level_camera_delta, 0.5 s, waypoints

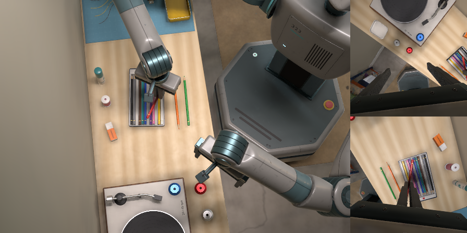R -29 1479 517, 1 100 0, -91 1 42, 7. L 144 1375 257, 0 100 0, -80 0 61, 128. Camera 1545, 1 96 29, 100 -2 0

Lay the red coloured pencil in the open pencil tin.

R492530500500450501494 L500500500500500500500
